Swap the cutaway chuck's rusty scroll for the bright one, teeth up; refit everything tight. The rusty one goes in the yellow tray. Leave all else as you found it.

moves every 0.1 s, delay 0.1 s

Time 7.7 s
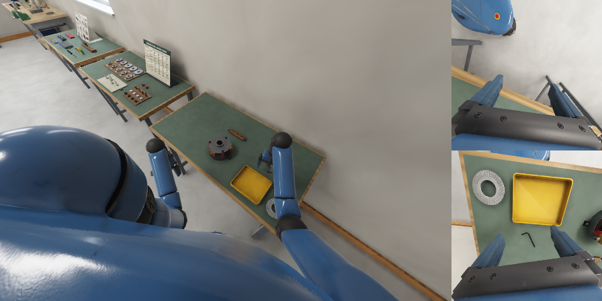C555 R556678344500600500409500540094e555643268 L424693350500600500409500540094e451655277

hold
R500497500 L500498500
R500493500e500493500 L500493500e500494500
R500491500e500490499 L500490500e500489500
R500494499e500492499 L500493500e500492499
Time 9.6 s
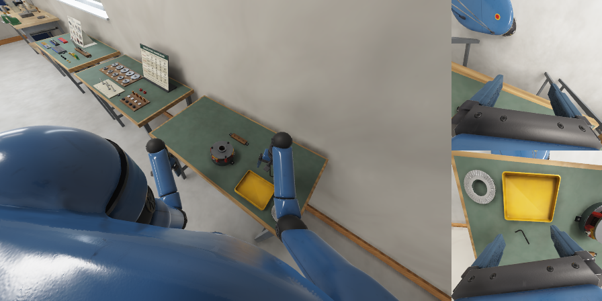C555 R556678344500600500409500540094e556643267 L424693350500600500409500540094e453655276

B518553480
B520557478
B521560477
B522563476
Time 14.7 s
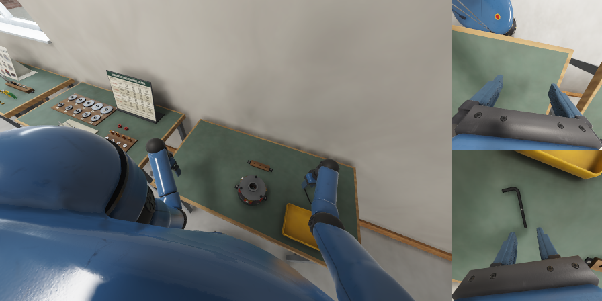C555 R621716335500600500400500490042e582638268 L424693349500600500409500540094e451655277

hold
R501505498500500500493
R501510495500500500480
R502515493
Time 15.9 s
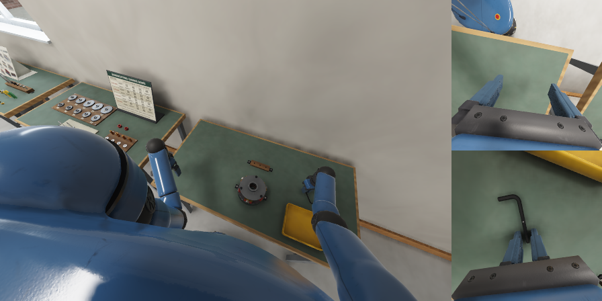C555 R623727332500600500400500490020e584637270 L424693350500600500409500540094e452655278

hold
hold
hold
hold
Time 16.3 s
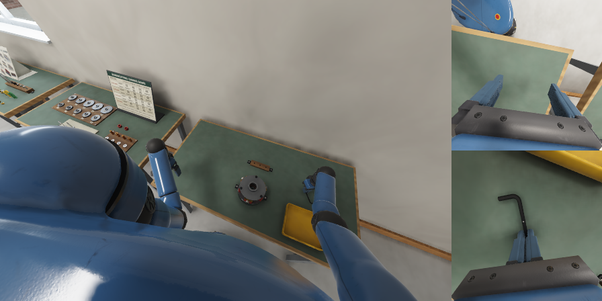C555 R623727332500600500400500490006e584637270 L424693350500600500409500540094e452655277

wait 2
R500496500 L509500504501500499500
R500487500 L519501507503500497500
R500472501 L534502512506501495500
R496463502501501500500 L547503515508501492500
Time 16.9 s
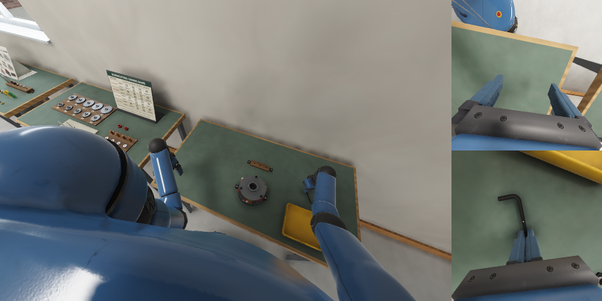C555 R622724332500600500400500490006e583638268 L428693351502600502409501540094e452655276

R483464508503502503500 L556502515509500489500
R468471516505502507500 L561501513508500488483
R456479522507502509500 L559500509507500488500
R448484524509503510500 L553499505506500488462
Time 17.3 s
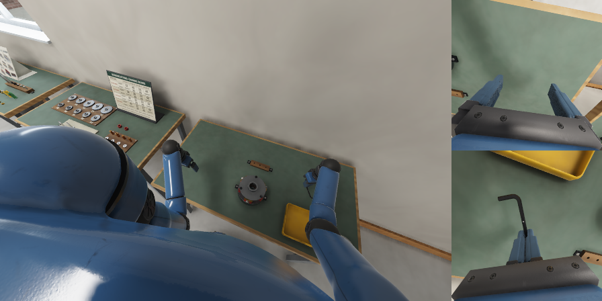C555 R615709336495600505400496492006e578642265 L452694358516598514410509542094e454656273

R448480522508503511500 L544498502504500489500
R450473518507503512500 L535497500502499491460
R452466515506502512500 L532496498501499491460
R452465512505501511500 L535496496502500491461
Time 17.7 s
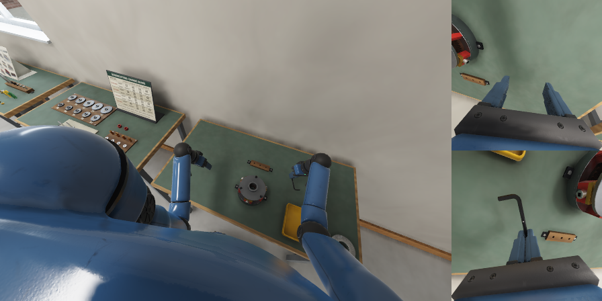C555 R593700345480597517402481496006e572644262 L472694358531593520411520542063e456656268

R448473510505501512500 L544494493501500488500
R443484507505501514500 L553492489500499485500
R440490504504500516500 L558490484498498484500
R441490501503499516500 L560488479496499482500
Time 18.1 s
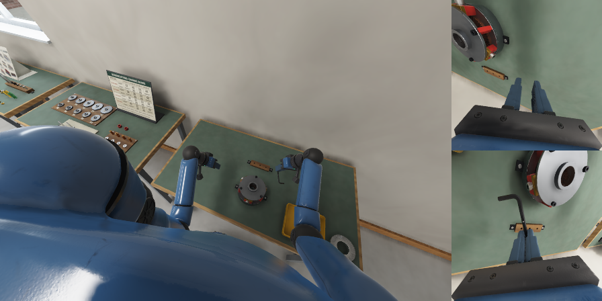C555 R569688350464590525407464495006e566646260 L491691355546586521416535541024e456656265

R445488497502498515500 L559486474495499481500
R451486495502498513500 L557484470493499482500
R466489496501499510500 L551484468491499483500
R480492497500499506500 L544484469491499484500
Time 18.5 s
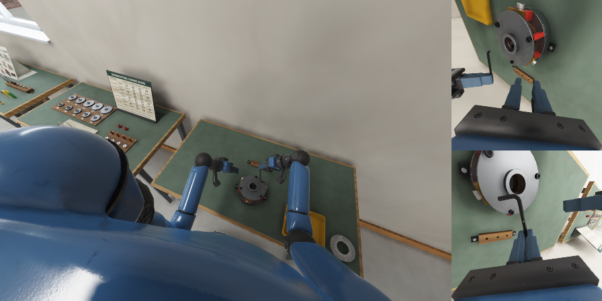C555 R545683349445579527417445491006e561649256 L517686344567573516427559535024e454656260

R491496498500500503500 L532488477493499488500
L519493486495500492500
L509496493
hold
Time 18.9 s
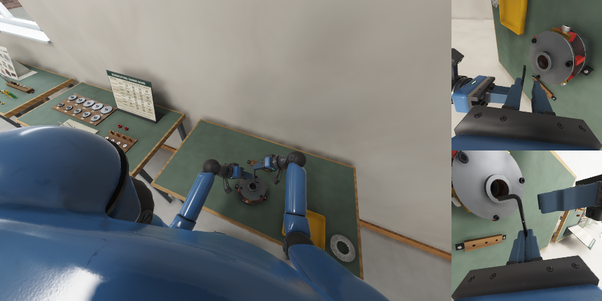C555 R539681349440576527420440491006e560649255 L532681334579561509439575527024e451655257

L500500500500500499500
hold
hold
hold
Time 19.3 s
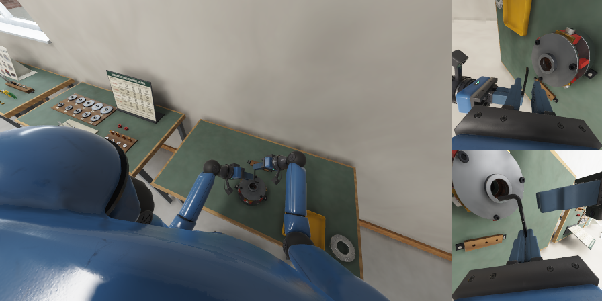C555 R540681349440576527420440491006e560649255 L532680333580560509440576527024e451655256

hold
L500499499
L501499499
hold
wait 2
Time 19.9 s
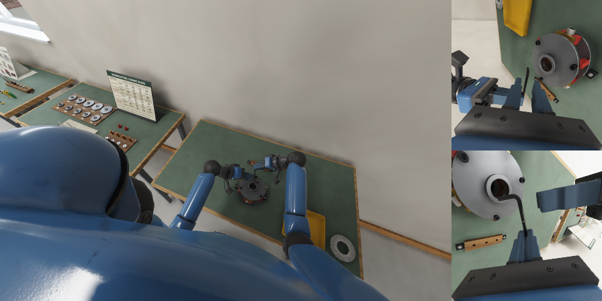C555 R540681349440576527420440491006e560649255 L533680333580560509440576527024e451655256

L504503500
L509507500
L514510501
L516512501
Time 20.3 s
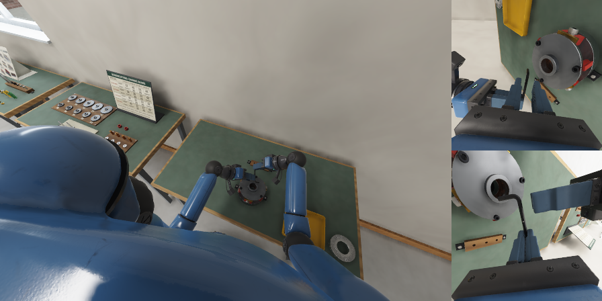C555 R540681349440576527420440491006e560649255 L535682333580560509440576527024e451655257

L513510501
L509507500
L504503500
L501500500
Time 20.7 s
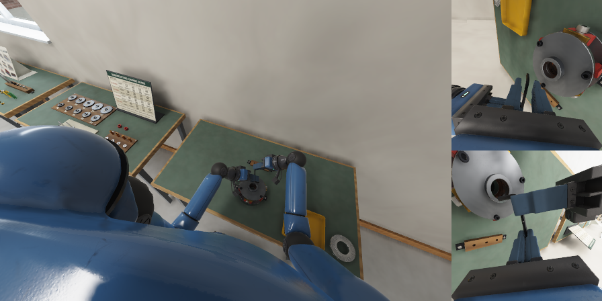C555 R540681349440576527420440491006e560649255 L540686333580560509440576527024e452655260

hold
L500499500500500500476
hold
L500500500
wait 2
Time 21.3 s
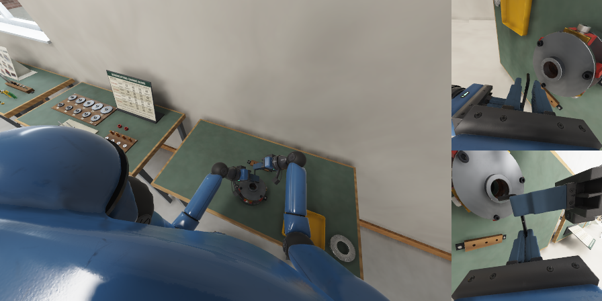C555 R540681349440576527420440491006e560649255 L541686334580560509440576527019e452656260

hold
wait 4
R499500500500500500516
hold
hold
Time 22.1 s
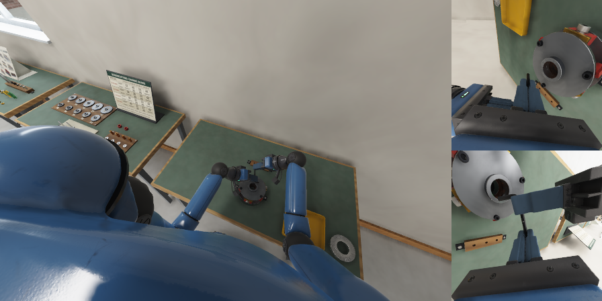C555 R539681349440576527420440491006e560649255 L541686334580560509440576527006e452656260

R500499500
hold
hold
R502497499
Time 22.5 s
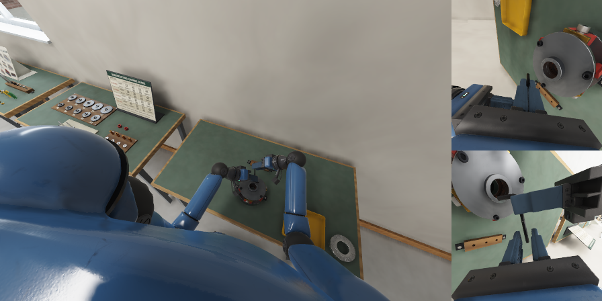C555 R539681349440576527420440491022e560649255 L541686334580560509440576527006e452656260

R507492497
R515490493500501499500
R524491489498502497500
R535501485496505493500
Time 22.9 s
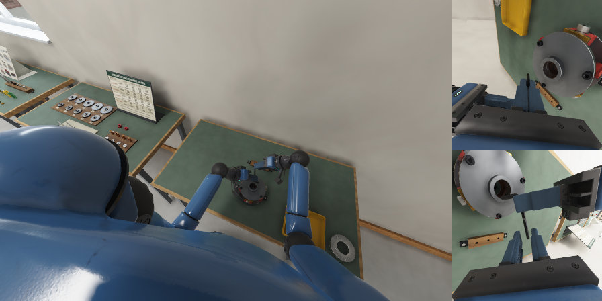C555 R543678347441576527420441492022e561649254 L541686334580560509440576527006e452656260

R544516480493509489500
R548526475491511487500 L500500498501502502500
R550527472490512486500 L500501497504506505500
R550525469490512486500 L499503494509514510500
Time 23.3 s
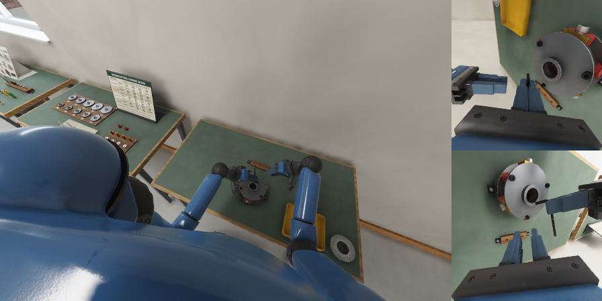C555 R561684338456586525412453507022e563651249 L541687333579561508440575528006e452656260

R548523466490512486500 L497506490515523517500
R547521462489512486500 L494507489518530522500
R546518459488513487500 L491507491519534524500
R542515458488512487500 L487509494518536525500
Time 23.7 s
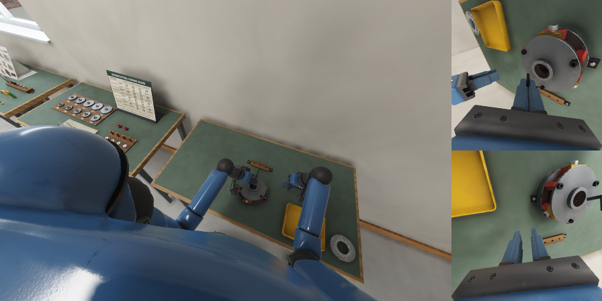C555 R583694323479596517408474530022e563653242 L539689330564577499440551561006e456656266

R537512458489511488500 L483510496517536526500
R529508465491510490500 L481508498514536526500
R519505476493507493500 L481506499511534526500
R510503487496503496500 L484504500508527522500
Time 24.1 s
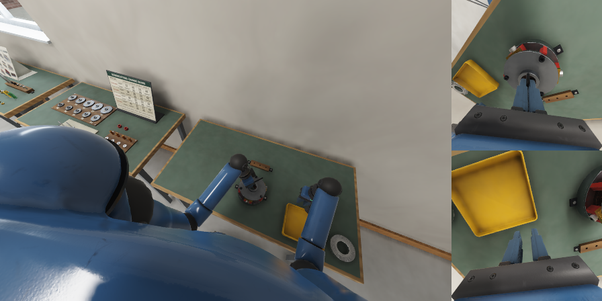C555 R599699306497600504412496548022e562654235 L532693328528596496473512596006e463655273

R504501495 L489502501505518515500
L494500501502510508500
hold
L499500500500501500500
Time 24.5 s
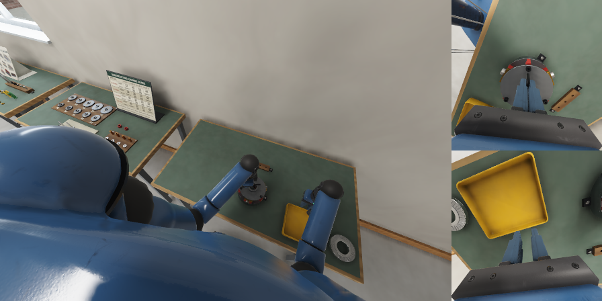C555 R601700302500600500414500550022e561655234 L527694328503600500502500600006e467654276

hold
hold
R500500500 L498503500500495500500
L496507501500490500500
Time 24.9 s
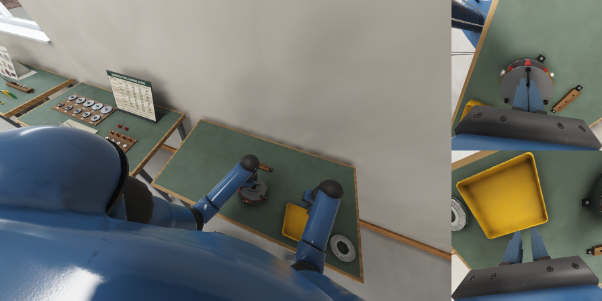C555 R601700302500600500414500550022e562655234 L527694328503600500503500600006e468654276

L496508501500491500500
L497508500501495500500
L499505500501498500500
L501501500500499500500
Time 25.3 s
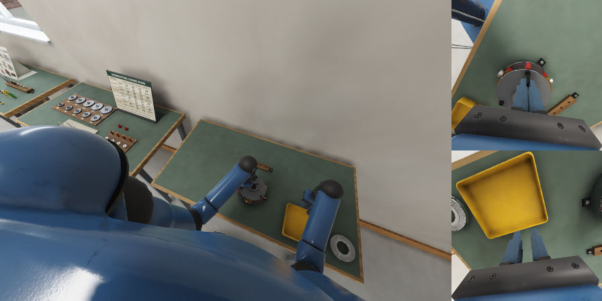C555 R601700302500600500414500550022e561655234 L525698328502600500491500600006e466655275

L501500501500497500500
L500499502500496500500
L499499501500500500500
L499500500500504500500
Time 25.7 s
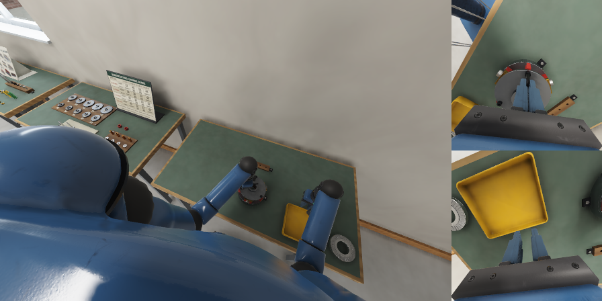C555 R601700302500600500414500550022e561655234 L526698329502600500487500599006e466655275

L499500499500505500500
L498500499500505500500
L499500499500501500500
L499500499500496501500
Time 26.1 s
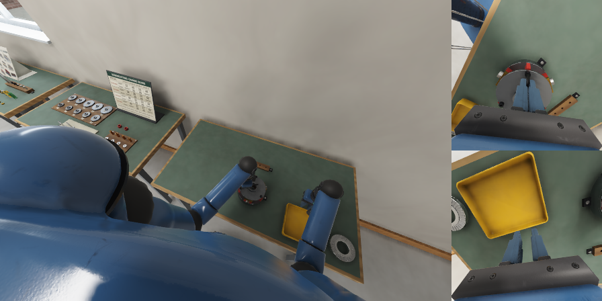C555 R601700302500600500414500550022e561655234 L525698328503600500494500600006e466655275

L500500499500495501500
L500500499500495500500
L501500500500499500500
L501500500500503500500
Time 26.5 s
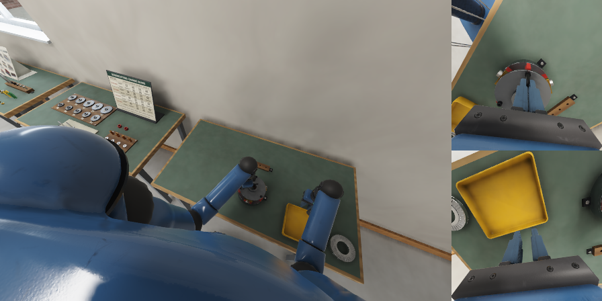C555 R601700302500600500414500550022e561655234 L525698328502600501487500599006e466655275

L500501500500503500500
L499501500500498500500
L499501502500478500500
L498501505500459500500
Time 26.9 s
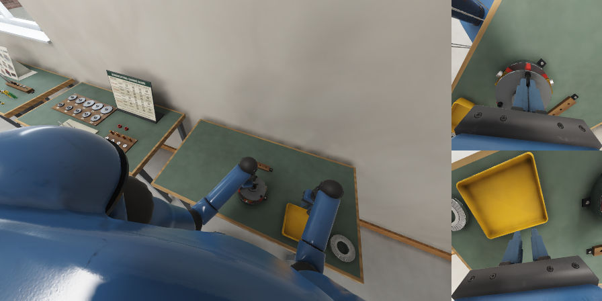C555 R601700302500600500414500550022e561655234 L525698328502600501489500599006e466655275

L497501505500451500500
L496501505500449500500
L495501504500449500500
L494500503500449500500
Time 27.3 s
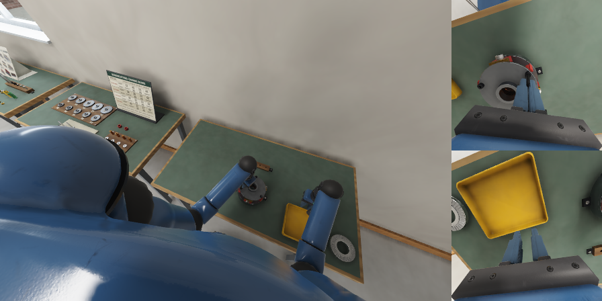C555 R601700302500600500414500550022e561655234 L524699331501600502427500569006e467655276

L493500502500449500500
L494500501500452500500
L496500500501471501500
L498500500501490501500
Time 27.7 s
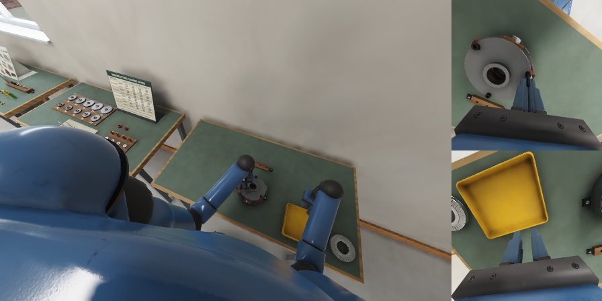C555 R601700302500600500414500550022e561655234 L522699331500600501400500499006e466655275

hold
hold
L500494500500501500500
L501488499500503500500
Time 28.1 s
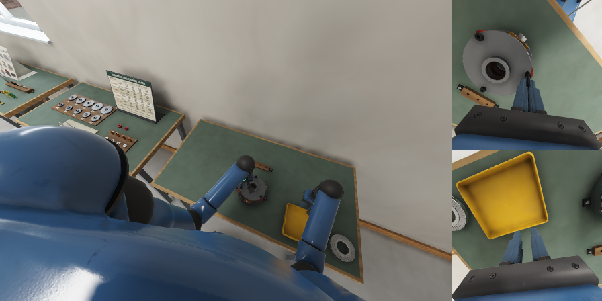C555 R601700302500600500414500550022e561655234 L521699332499600502400500490006e465655275

L505488497500510500500
L511492494500520500500
L518496491500531500500
L523499489500539500500
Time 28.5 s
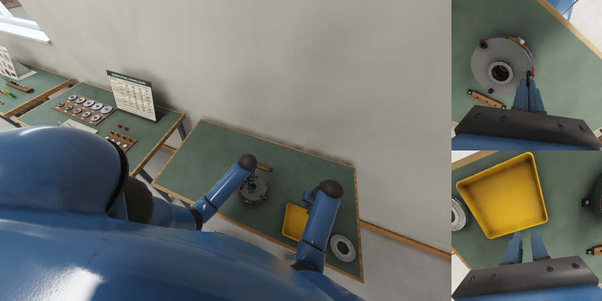C555 R602700302500600500414500550022e562655234 L524694330500600502400500507006e467654276

L525500487500543500500
L526499487500545500500
L526499487500546500500
L525499487499546499500
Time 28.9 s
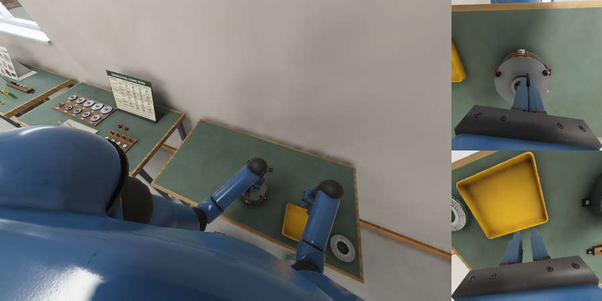C555 R601700302500600500414500550022e561655234 L535694325501600502424499565006e471654277

L525500486499546499500
L525500486500545500500
L523500487500541500500
L520499490500536499500
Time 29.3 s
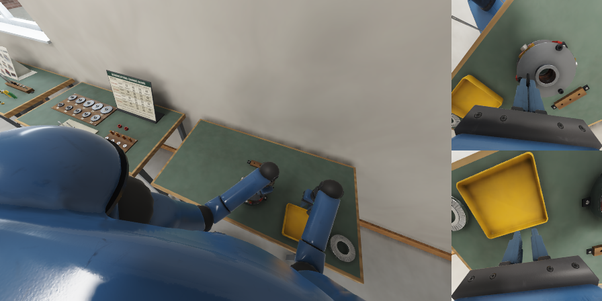C555 R601700302500600500414500550022e562655234 L546694319502600500485500599006e478652278

L514499493500526499500
L508499495500516500500
L503500498500507500500
hold
